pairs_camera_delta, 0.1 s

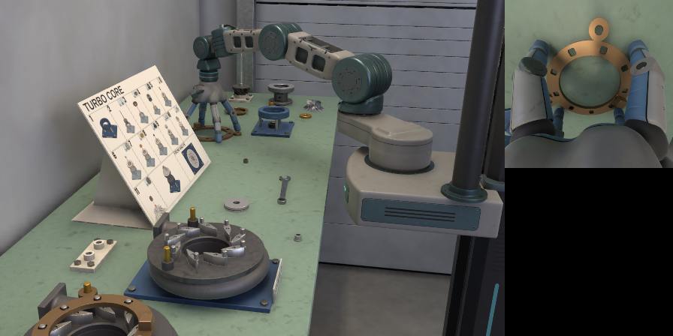R -136 -122 1848, -1 94 35, -36 -33 87, 160, tips 0 -94 158, 94 0 158, 0 93 157, -93 0 158. Base. Camera 555, 1 -94 -35

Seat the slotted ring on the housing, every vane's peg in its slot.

position x=+0 y=+4 z=+1 rotation rx=-0.1 ry=+0.0 rz=+0.0 index index_x=+0 index_y=+0 index_z=+0 middle middle_x=+0 middle_y=+0 middle_z=+0 ring ring_x=+0 ring_y=+0 ring_z=+0 | base forward=+0 left=+0 turn_left=+0.0
